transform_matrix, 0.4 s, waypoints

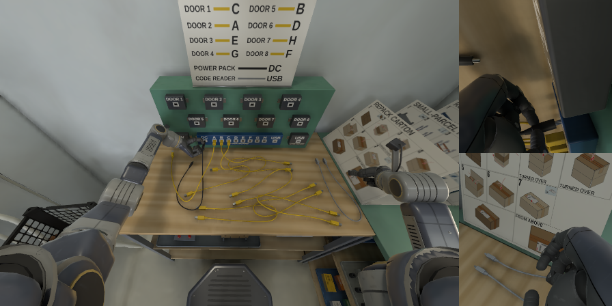R 448 -468 172, 59 27 -76, 24 -96 -16, 14, tips 17 26 106, 17 68 107, 7 44 74, -10 41 66, -22 39 59. L 679 130 82, 37 -93 -9, 18 -2 98, 1, tips 18 -35 107, 19 -55 109, 6 -45 62, -10 -43 56, -22 -42 51. Base. Head 0 48. Camera 111 0 645, 67 0 -74, 1 -100 0
right matrix: 0.769 0.235 0.594 0.448 0.082 -0.959 0.273 -0.468 0.633 -0.161 -0.757 0.172; gripper: 0.014; thumb: 0.017 0.026 0.106; index: 0.017 0.068 0.107; middle: 0.007 0.044 0.074; ring: -0.010 0.041 0.066; little: -0.022 0.039 0.059
left matrix: 0.913 0.176 0.369 0.679 0.379 -0.024 -0.925 0.130 -0.154 0.984 -0.088 0.082; gripper: 0.001; thumb: 0.018 -0.035 0.107; index: 0.019 -0.055 0.109; middle: 0.006 -0.045 0.062; ring: -0.010 -0.043 0.056; little: -0.022 -0.042 0.051
base: 0.000 0.000 0.000
head: 0.006 0.834

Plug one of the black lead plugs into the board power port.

right matrix: 0.770 0.235 0.593 0.449 0.082 -0.958 0.273 -0.469 0.633 -0.162 -0.757 0.172; gripper: 0.015; thumb: 0.017 0.026 0.107
left matrix: 0.911 0.180 0.371 0.681 0.381 -0.024 -0.924 0.129 -0.157 0.983 -0.091 0.080; gripper: 0.000; thumb: 0.022 -0.058 0.092; index: 0.023 -0.035 0.094; middle: 0.006 -0.045 0.063
